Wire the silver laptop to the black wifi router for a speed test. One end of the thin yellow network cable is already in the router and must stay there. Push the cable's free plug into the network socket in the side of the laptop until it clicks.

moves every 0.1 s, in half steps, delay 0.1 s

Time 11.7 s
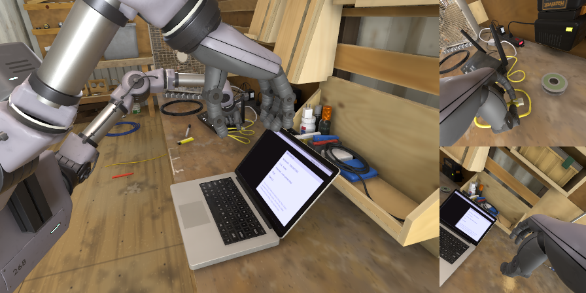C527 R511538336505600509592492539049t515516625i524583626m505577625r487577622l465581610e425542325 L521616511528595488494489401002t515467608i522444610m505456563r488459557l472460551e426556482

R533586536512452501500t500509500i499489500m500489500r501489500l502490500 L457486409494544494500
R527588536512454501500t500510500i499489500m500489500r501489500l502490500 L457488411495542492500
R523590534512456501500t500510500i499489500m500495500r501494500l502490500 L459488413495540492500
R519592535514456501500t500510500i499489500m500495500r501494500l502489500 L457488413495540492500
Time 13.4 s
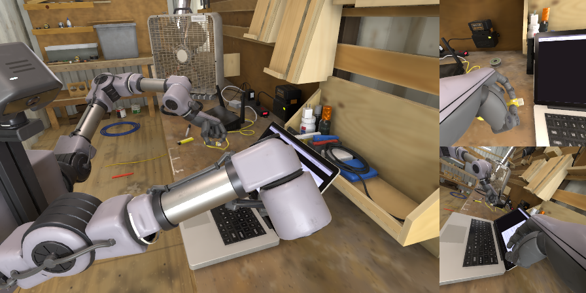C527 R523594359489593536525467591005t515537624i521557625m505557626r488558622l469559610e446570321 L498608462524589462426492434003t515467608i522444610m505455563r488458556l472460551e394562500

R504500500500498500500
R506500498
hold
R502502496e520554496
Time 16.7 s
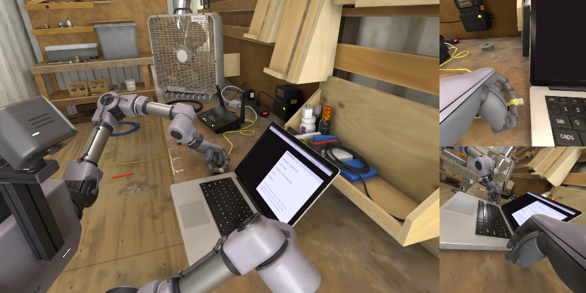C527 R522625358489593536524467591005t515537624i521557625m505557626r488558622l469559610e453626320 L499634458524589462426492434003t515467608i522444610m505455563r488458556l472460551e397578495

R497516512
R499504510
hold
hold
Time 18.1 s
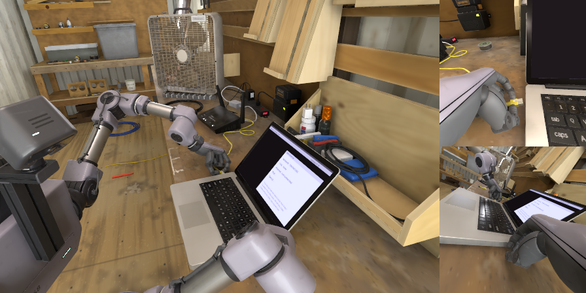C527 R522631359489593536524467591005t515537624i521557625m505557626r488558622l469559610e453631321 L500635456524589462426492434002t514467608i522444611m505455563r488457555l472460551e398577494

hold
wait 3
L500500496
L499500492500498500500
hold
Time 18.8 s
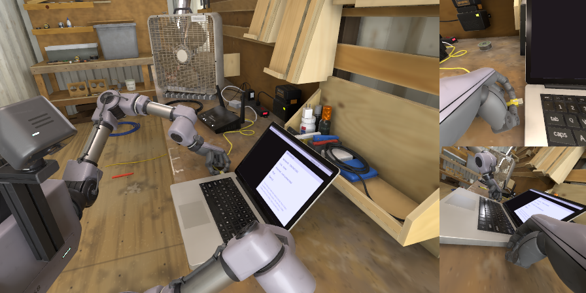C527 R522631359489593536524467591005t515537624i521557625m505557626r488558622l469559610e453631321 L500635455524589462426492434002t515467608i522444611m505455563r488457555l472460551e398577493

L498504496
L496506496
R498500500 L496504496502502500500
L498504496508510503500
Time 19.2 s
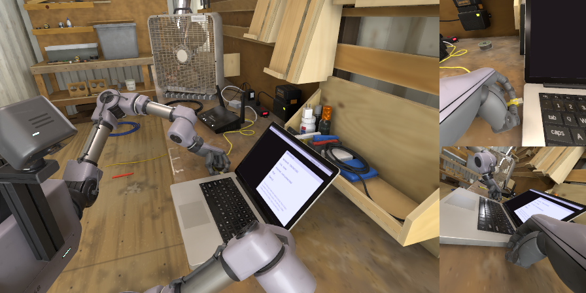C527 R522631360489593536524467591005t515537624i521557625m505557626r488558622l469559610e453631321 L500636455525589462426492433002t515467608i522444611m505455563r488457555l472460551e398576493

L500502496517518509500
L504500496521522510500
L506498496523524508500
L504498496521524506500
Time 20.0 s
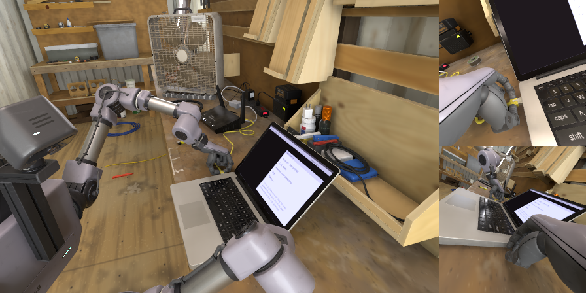C527 R522631360489593536524467591005t515537624i521557625m505557626r488558622l469559610e453631322 L500635455509598482411500454002t515467608i522444611m505455563r488457555l472460551e402569485

L502502494490492499500
hold
L502502496496496498500
hold
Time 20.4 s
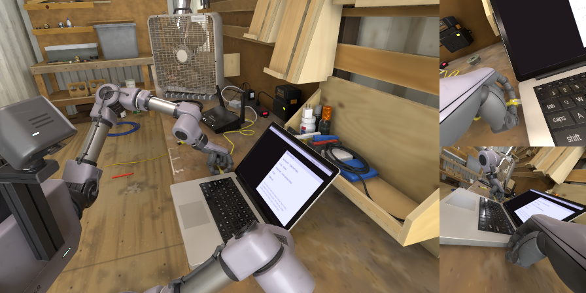C527 R522631360489593536524467591005t515537624i521557625m505557626r488558622l469559610e453631321 L500635455510597479413498451002t514467608i522444611m505455563r488457555l472460551e402569485

L502502496500500500500
L502502496498500500500
L500502494494492498500
L500504494488484497500
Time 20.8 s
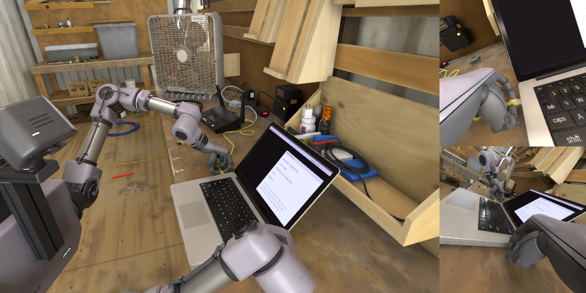C527 R522631360489593536524467591005t515537624i521557625m505557626r488558622l469559610e453631321 L500635455511597478413498450002t514467608i522444611m505455563r488457555l472460551e402569485

L499504492
L501504492
L501502490498498500500
hold
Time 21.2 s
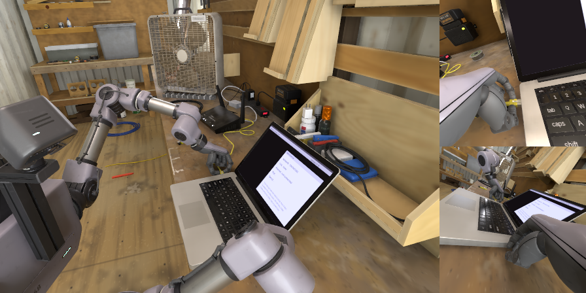C527 R522631360489593536524467591005t515537624i521557625m505557626r488558622l469559610e453631321 L500635454513596474417497445002t513466608i522444611m505455563r488457555l472460551e402569486

L503500488500500500500
L503498488t508481489i499520484
L501498486
R502500498 L499502488t506480489i499521485
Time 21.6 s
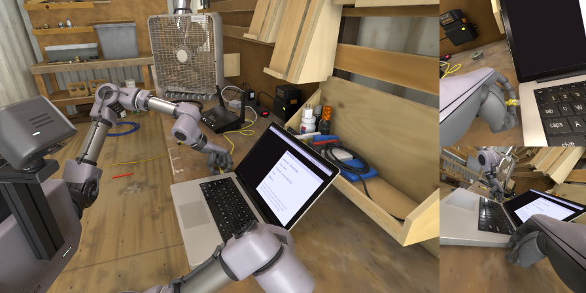C527 R522631360489593536524467591005t515537624i521557625m505557626r488558622l469559610e453631321 L501634454513596474417497445002t513466608i522444611m505455563r488457555l472460551e402568485

R500500500 L499506492
L501508492
L501508492
L504506494
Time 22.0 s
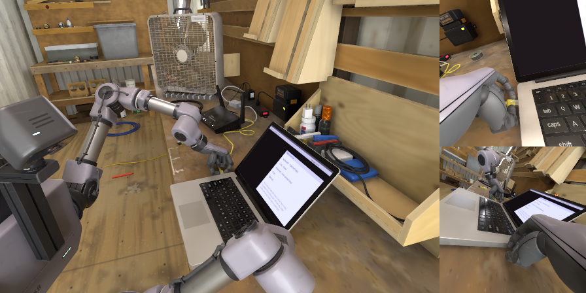C527 R522631360489593536524467591005t515537624i521557625m505557626r488558622l469559610e453631322 L501635453513596474417497445002t512466608i522444611m505455563r488457555l472460551e402568484

L504504494
L504500494
L502498494
L502498496
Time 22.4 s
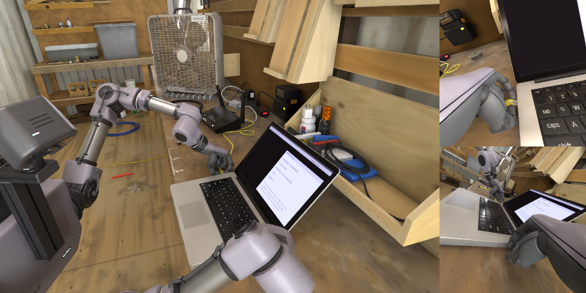C527 R521631360489593536524467591005t515537624i521557625m505557626r488558622l469559610e452631322 L501635453513596474417497445001t511466608i522444611m505455563r488457555l472460551e403568484

L500498496
hold
L500502496
R500500500
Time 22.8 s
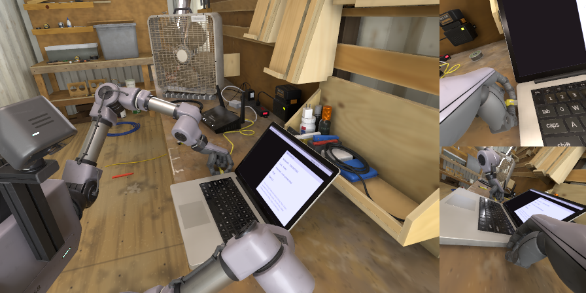C527 R522631360489593536524467591005t515537624i521557625m505557626r488558622l469559610e453631322 L501635453513596474417497445001t511466608i522444611m505455563r488457555l472460551e402568484

L498502498
R500500498 L498502502
L498502504
R500500496 L496500506
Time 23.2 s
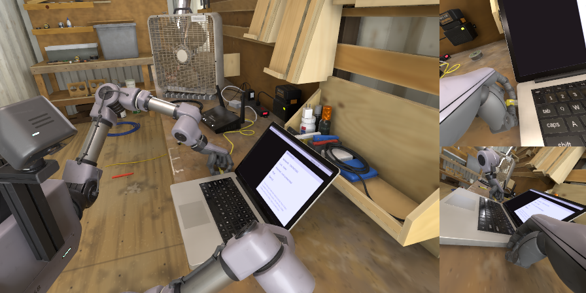C527 R522631360489593536524467591005t515537624i521557625m505557626r488558622l469559610e452631322 L501635453513596474417497445001t511466608i522444611m505455563r488457555l472460551e402568485

hold
hold
hold
L500500500498500500500
L500502498496500498500
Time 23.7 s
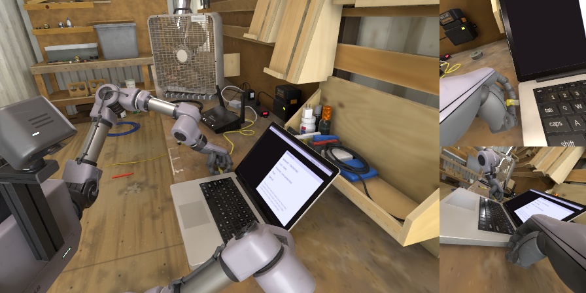C527 R522631359489593536524467591005t515537624i521557625m505557626r488558622l469559610e453631321 L500635454513596474417497445001t511466608i522444611m505455563r488457555l472460551e402569486

L502502498490500497500
L502502498484500497500
L500502500482500497500
L500504500482500497500
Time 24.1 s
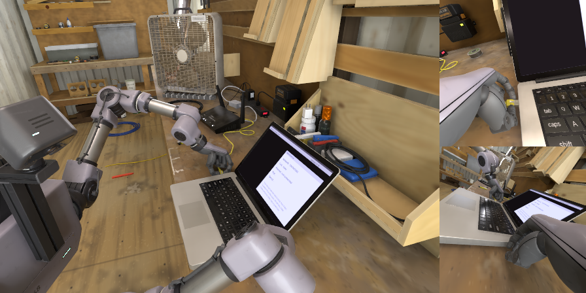C527 R522631359489593536524467591005t515537624i521557625m505557626r488558622l469559610e452631321 L501635453515593467417494445001t511466608i522444611m505455563r488457555l472460551e401572489

hold
L502500498496500498500
L502500496502500500500
L502500496
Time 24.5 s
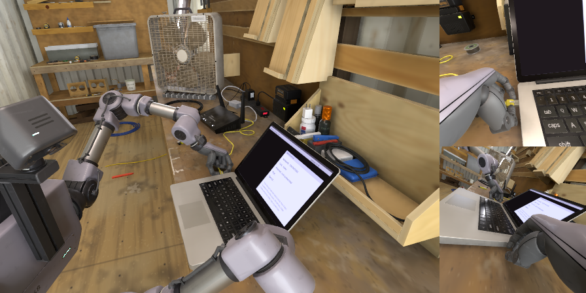C527 R522631359489593536524467591005t515537624i521557625m505557626r488558622l469559610e453631321 L501636453516590460417491446001t511466608i522444611m505455563r488457555l472460551e400577493

hold
hold
L498500504500498502500
L495498512500496502500
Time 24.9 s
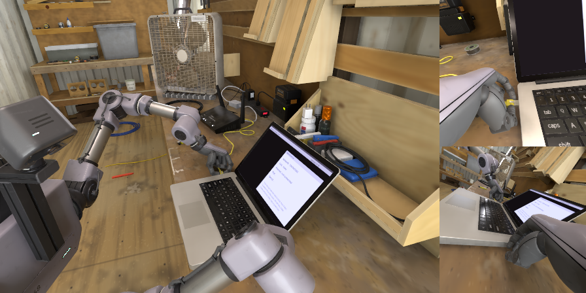C527 R522631360489593536524467591005t515537624i521557625m505557626r488558622l469559610e453631321 L501636453516591461417491446001t511466608i522444611m505455563r488457555l472460551e400576493

L493486517498492502500
R500500502 L493474515496490500500
L496464506494488498500
L499462492494488498500
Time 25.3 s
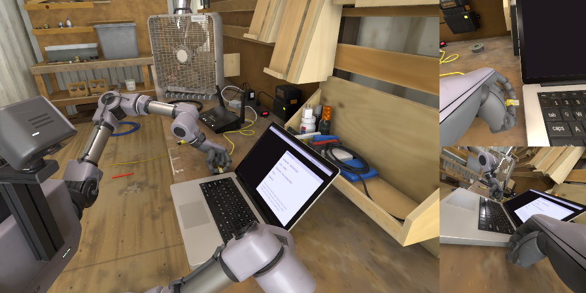C527 R522631359489593536524467591005t515537624i521557625m505557626r488558622l469559610e453631321 L500633455517590460420489442001t511466608i522444611m505455563r488457555l472460551e398578494

L504476474494488498500
L505490459496488498500
L505498459498492498500
L505500465498494498500
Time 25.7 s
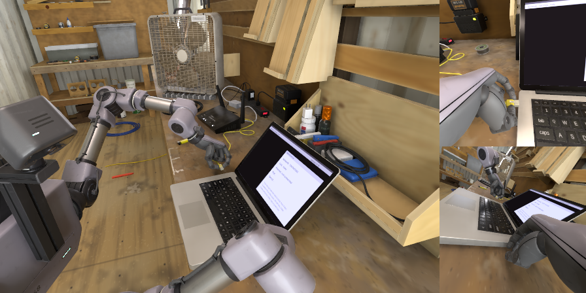C527 R522631360489593536524467591005t515537624i521557625m505557626r488558622l469559610e453631321 L500627452521588458424488436001t511466608i522444611m505455563r488457555l472460551e398570488

L502500480498496500500
hold
hold
hold
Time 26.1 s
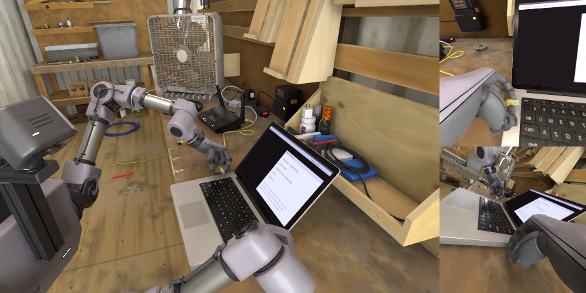C527 R522631359489593536524467591005t515537624i521557625m505557626r488558622l469559610e453631321 L501627446523588458427487433001t511466608i522444611m505455563r488457555l472460551e399566483

hold
L498500506504500502500
L497498514508502503500
L496496522512502505500
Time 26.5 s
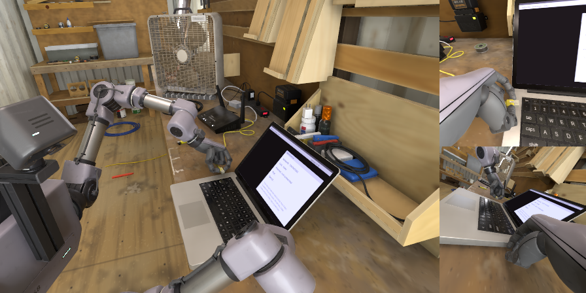C527 R522631359489593536524467591005t515537624i521557625m505557626r488558622l469559610e453631321 L501627447523588459427488433001t511466608i522444611m505455563r488457555l472460551e399566483

L496498528515502507500
L496498530517502507500
L494500529517504507500
L496510522514504505500
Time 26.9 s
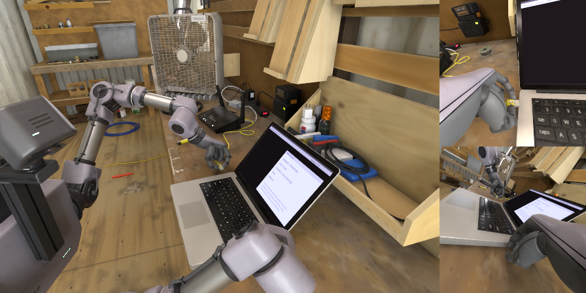C527 R522631359489593536524467591005t515537624i521557625m505557626r488558622l469559610e453631321 L500627452519592466426490433001t511466608i522444611m505455563r488457555l472460551e399566483

L497524518510502505500
L499534510506500504500
L498536502
L500528500
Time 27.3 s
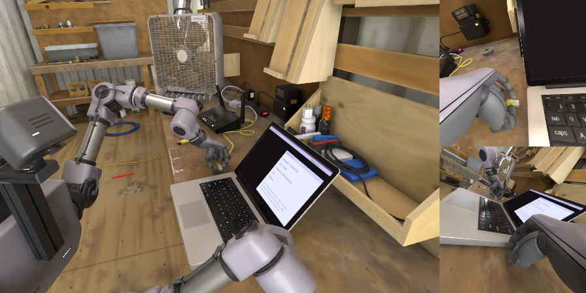C527 R522631359489593536524467591005t515537624i521557625m505557626r488558622l469559610e453631321 L499631457515596474425494434001t511466608i522444611m505455563r488457555l472460551e400567484

L500520500
L500514500
L500510500
L500508500
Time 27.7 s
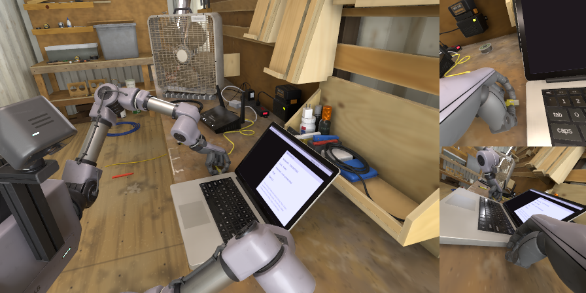C527 R522631359489593536524467591005t515537624i521557625m505557626r488558622l469559610e453631321 L499636457515596475425494434001t511466608i522444611m505455563r488457555l472460551e401568485

hold
hold
hold
L500504498513500507500
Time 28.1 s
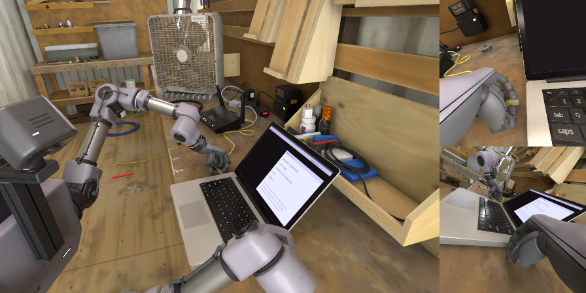C527 R522631360489593536524467591005t515537624i521557625m505557626r488558622l469559610e453631321 L499636457515596475425494434002t511466608i522444611m505455563r488457555l472460551e401568485

L500502496525500512500
L502502494531500516500
L500504496527500516500
L498504498517500511500
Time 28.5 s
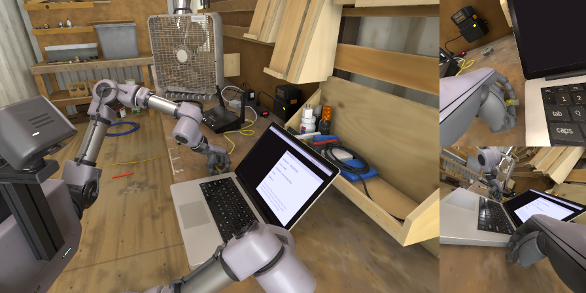C527 R522631359489593536524467591005t515537624i521557625m505557626r488558622l469559610e453631321 L499636457509599488426499433002t511467608i522444611m505455563r488457555l472460551e405561476

L498504500
L498496500498500498500
L498490500492500495500
L500488500483500491500
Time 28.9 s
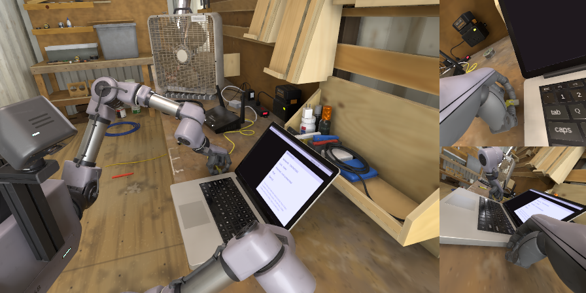C527 R522631359489593536524467591005t515537624i521557625m505557626r488558622l469559610e453631321 L499635457505600495426500433002t511466608i522444611m505455563r488457555l472460551e407559471

L502490502479500488500
L500494502477500486500
L498496502477498486500
L500496502477498486500
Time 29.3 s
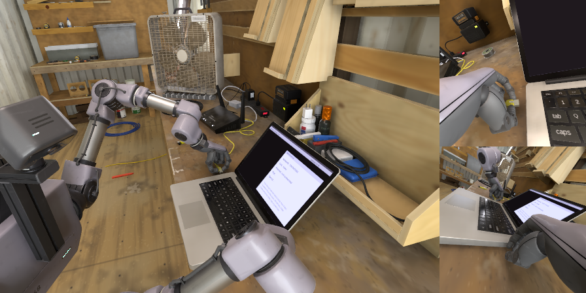C527 R522631359489593536524467591005t515537624i521557625m505557626r488558622l469559610e453631321 L499633457513597481425497433002t511466608i522444611m505455563r488457555l472460551e402564480

L500496502479500486500
L500496502481500487500
L500496502485500489500
L500498500489500493500
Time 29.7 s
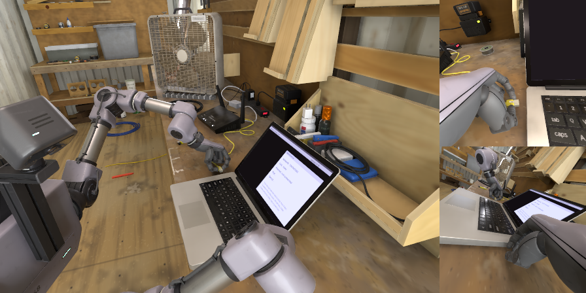C527 R522631359489593536524467591005t515537624i521557625m505557626r488558622l469559610e453631321 L499632456523591466425494434002t511466608i522444611m505455563r488457555l472460551e398573491

L500500500
hold
hold
hold
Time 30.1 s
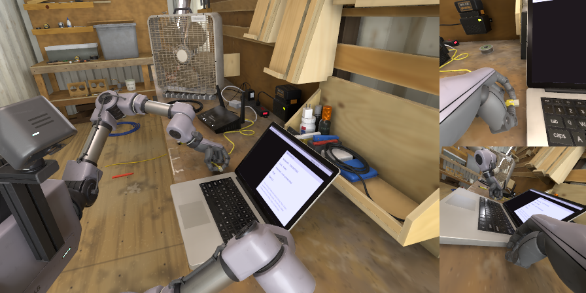C527 R522631359489593536524467591005t515537624i521557625m505557626r488558622l469559610e453631321 L500632456526589462425493434002t511466608i522444611m505455563r488457555l472460551e396577494

hold
hold
L500500502
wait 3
L500502498504498504500
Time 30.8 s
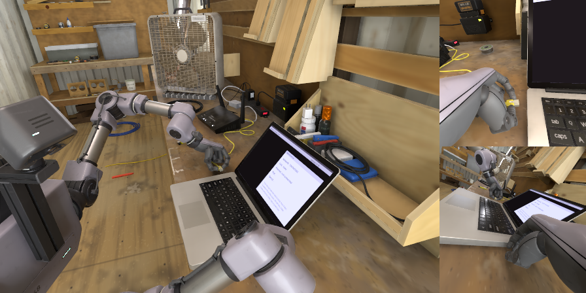C527 R522631359489593536524467591005t515537624i521557625m505557626r488558622l469559610e453631321 L500632457526589462425493434002t511466608i522444611m505455563r488457555l472460551e396578495

L502506496510498505500
L504508496515498507500
L504508494515498507500
L504506494515498507500
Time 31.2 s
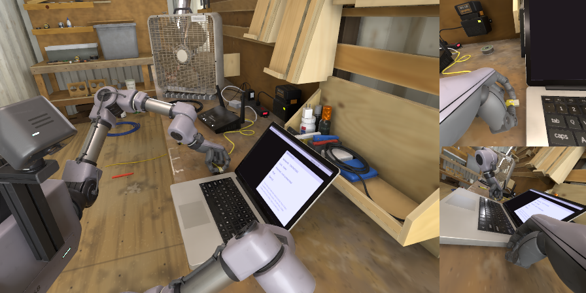C527 R522631359489593536524467591005t515537624i521557625m505557626r488558622l469559610e453631321 L500633456523592468426495433002t511466608i522444611m505455563r488457555l472460551e398572490

L504508494515498507500
L504506494513498507500
L501504492510500505500
L502504494508500503500
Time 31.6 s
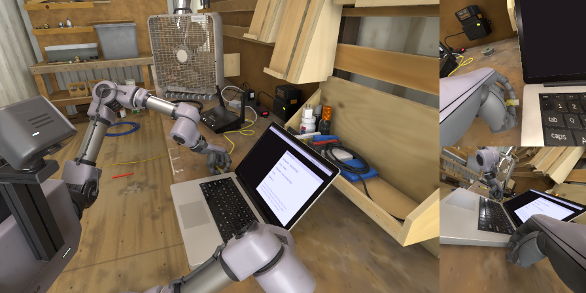C527 R522631359489593536524467591005t515537624i521557625m505557626r488558622l469559610e453631321 L500635455519596479427499431002t511466608i522444611m505455563r488457555l472460551e402565481

hold
hold
hold
hold
hold
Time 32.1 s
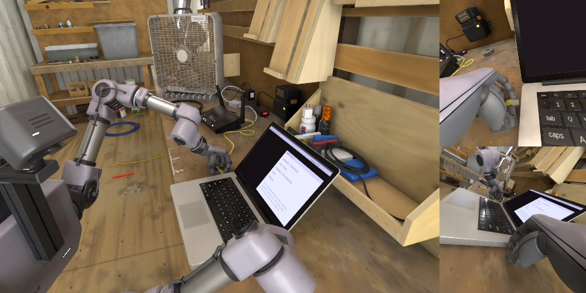C527 R522631359489593536524467591005t515537624i521557625m505557626r488558622l469559610e453631321 L501635455518597481427500431002t511466608i522444611m505455563r488457555l472460551e404562478

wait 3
L500500496500500502500
L501500492500502502500
L503500492500504500500
L501498492500504500500
hold
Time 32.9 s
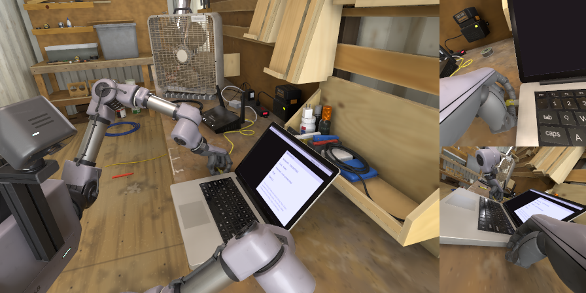C527 R522631359489593536524467591005t515537624i521557625m505557626r488558622l469559610e453631321 L501635454517597481427499432002t511466608i522444611m505455563r488457555l472460551e404562477

L498498496
L498498496498502498500
L498496496496504498500
L498498498494504496500
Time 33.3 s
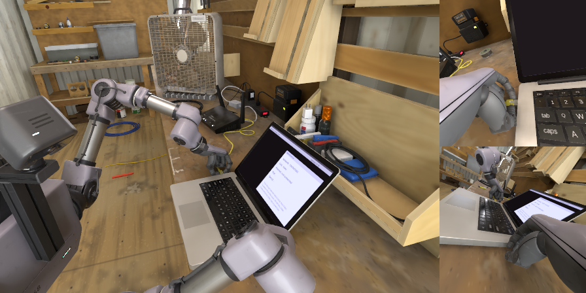C527 R522631360489593536524467591005t515537624i521557625m505557626r488558622l469559610e453631322 L501635453517597481425500433001t511466608i522444611m505455563r488457555l472460551e404562477

L498498496494504496500
L498500496492506497500
L498500496492506497500
hold
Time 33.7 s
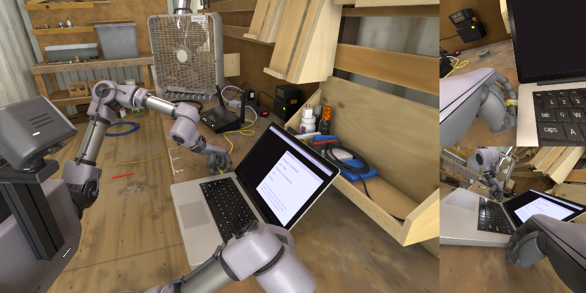C527 R522631360489593536524467591005t515537624i521557625m505557626r488558622l469559610e453631321 L501634453518595475423498436001t512466608i522444611m505455563r488457555l472460551e402565481

hold
L498500498498500500500
hold
hold
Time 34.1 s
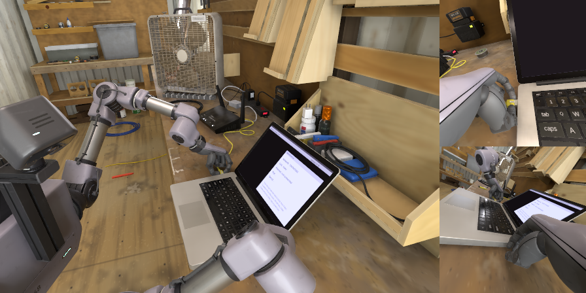C527 R522631360489593536524467591005t515537624i521557625m505557626r488558622l469559610e453631321 L501634452519594473422498437001t512466608i522444611m505455563r488457555l472460551e401566483

L498500498494504496500
L500502498485508493500
L500502498481510493500
L500502498483510493500
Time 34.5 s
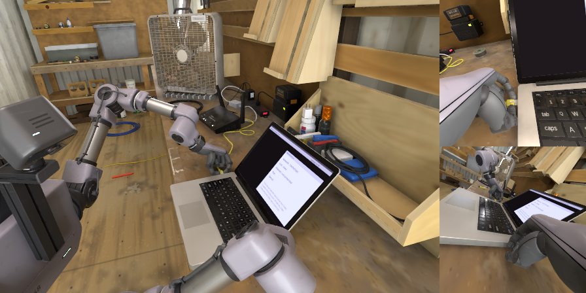C527 R522631360489593536524467591005t515537624i521557625m505557626r488558622l469559610e453631321 L501634452520592468420496440001t512466608i522444611m505455563r488457555l472460551e400570488

L502502496483510493500
L502502496486508495500
L500502496492504497500
L500500496496502498500
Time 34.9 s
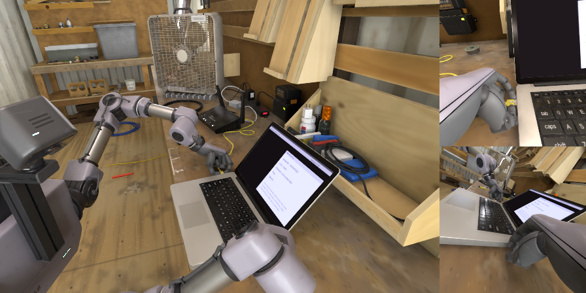C527 R522631360489593536524467591005t515537624i521557625m505557626r488558622l469559610e453631321 L501635452521587456416493446001t512466608i522444611m505455563r488457555l472460551e398581496

hold
L502500494498500500500
hold
hold
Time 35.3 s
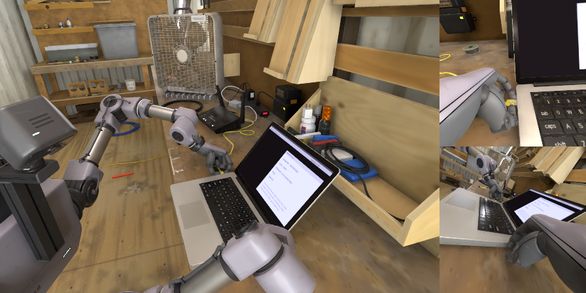C527 R522631360489593536524467591005t515537624i521557625m505557626r488558622l469559610e453631322 L501635452522586454416493446001t512466608i522444611m505455563r488457555l472460551e398582497

hold
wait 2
L502500496504500502500t506481490i498519486m500500501r500500501l500500501
L504500496510502503500t505489495i499510492m500501505r500502505l500502504
L504502498514502503500t504499499i500498497m500499507r500503509l500501504
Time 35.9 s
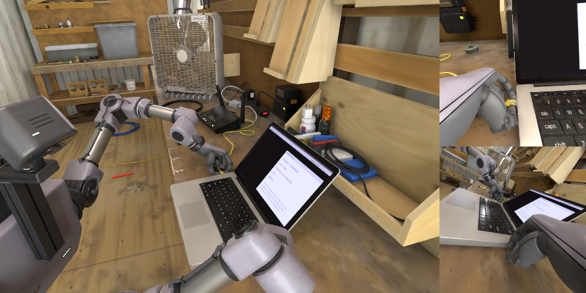C527 R522631360489593536524467591005t515537624i521557625m505557626r488558622l469559610e453631321 L501635452521587455416493446001t512466608i522444611m505455563r488457555l472460551e399581497

L506502498514500503500t504503500i501494498m500501510r500501507l501502506
L506500500514500505500t504503500i501493499r500501506l500501506
L506498502512500505500t504503501l500501504
L504500500508500503500i500498501
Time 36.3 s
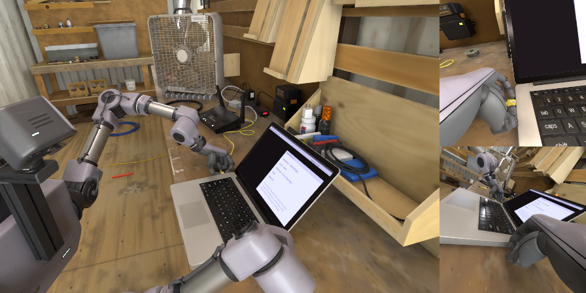C527 R522631359489593536524467591005t515537624i521557625m505557626r488558622l469559610e452631321 L502635452519591464416496446006t513469608i522439609m505457573r489459564l473462557e400574491

hold
L502500498i500501501
L502500498500498500500t503499500i500501500
hold
Lt504498499
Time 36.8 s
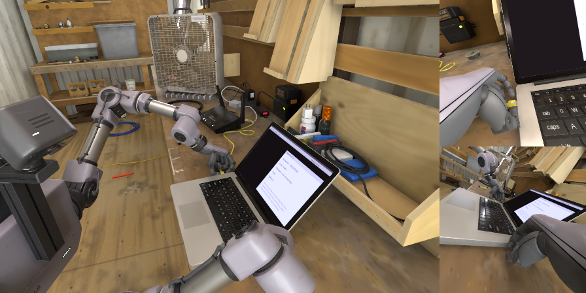C527 R522631360489593536524467591005t515537624i521557625m505557626r488558622l469559610e453631322 L502635452517593467416497446009t515471609i522438610m505457574r489460566l473462559e401572489

hold
L500500498500502500500
L496500500500506500500
L494500502500508500500t503498500
L494500504500506500500
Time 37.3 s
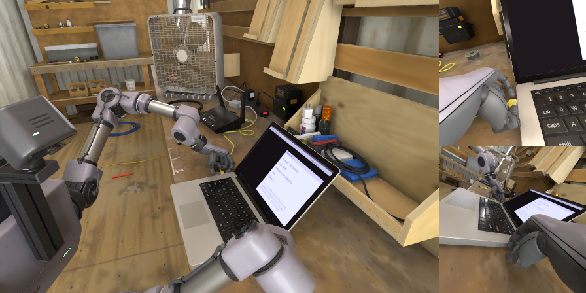C527 R522631360489593536524467591005t515537624i521557625m505557626r488558622l469559610e453631321 L502635452517593467415497448008t516470608i522438610m505457574r489460566l473462559e401574491

L496500504500504500500
Lt499500500
Lt497500500
Lt497501500
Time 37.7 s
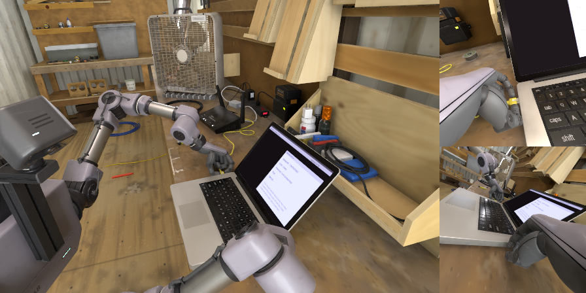C527 R522631359489593536524467591005t515537624i521557625m505557626r488558622l469559610e453631321 L501635453515593466413497452006t518469608i522438610m505457574r489460566l473462559e400577493

Lt498499500i500502500
Lt499496500i499505500
hold
Lt500496500i499505500
